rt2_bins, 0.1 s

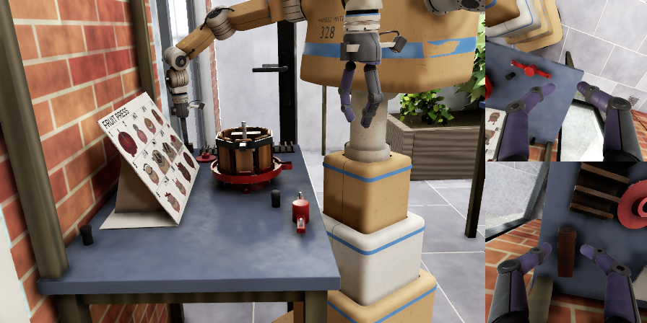R 310 -606 49, -3 1 -100, 37 93 0, 42, tips 0 -30 146, 0 29 146. L 310 245 275, 0 0 -100, 24 97 0, 31, tips 0 24 146, 0 -24 146. Base. Camera 852 748 441, -47 -82 -32, -85 52 -5

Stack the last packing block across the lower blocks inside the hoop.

0 128 128 125 128 128 128 201 128 133 128 128 123 128 128 128 128 128 128 128 191 128 128 128 128 128 128 128 128 128
